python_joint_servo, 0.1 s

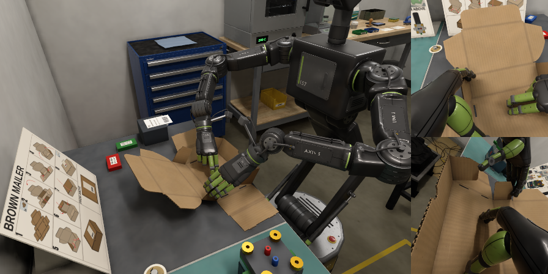R joints 78 30 -95 81 100 -40 -30, 532 -32 13, 3 5 -100, 32 95 6, 96, tips 15 -18 119, 24 106 124, 6 107 125, -10 40 66, -21 39 59. L joints 70 44 -77 99 57 -53 80, 559 101 77, -3 -53 -85, -98 -14 12, 96, tips 15 26 115, 21 -119 116, 5 -121 116, -13 -121 113, -28 -116 93. Torso joints 422. Base. Camera 912 670 687, -38 -74 -56, -88 47 -3
right.servo_j([1.358, 0.521, -1.659, 1.409, 1.742, -0.698, -0.517])
right.gripper.move(0.096)
right.move_thumb(0.015, -0.018, 0.119)
right.move_index(0.024, 0.106, 0.124)
right.move_middle(0.006, 0.107, 0.125)
right.move_ring(-0.010, 0.040, 0.066)
right.move_little(-0.021, 0.039, 0.059)
left.servo_j([1.216, 0.764, -1.352, 1.720, 0.998, -0.920, 1.391])
left.gripper.move(0.096)
left.move_thumb(0.015, 0.026, 0.115)
left.move_index(0.021, -0.119, 0.116)
left.move_middle(0.005, -0.121, 0.116)
left.move_ring(-0.013, -0.121, 0.113)
left.move_little(-0.028, -0.116, 0.093)
torso.move(0.422)
base.move(0.000, 0.000, 0.000)

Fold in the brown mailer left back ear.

right.servo_j([1.354, 0.498, -1.682, 1.373, 1.732, -0.722, -0.507])
right.gripper.move(0.094)
right.move_thumb(0.013, -0.015, 0.120)
right.move_index(0.023, 0.106, 0.124)
right.move_middle(0.003, 0.099, 0.128)
right.move_ring(-0.010, 0.040, 0.067)
left.servo_j([1.197, 0.798, -1.354, 1.811, 0.938, -0.934, 1.459])
left.move_thumb(0.015, 0.027, 0.115)
left.move_index(0.021, -0.121, 0.114)
left.move_middle(0.004, -0.122, 0.115)
left.move_ring(-0.013, -0.122, 0.111)
left.move_little(-0.028, -0.118, 0.091)
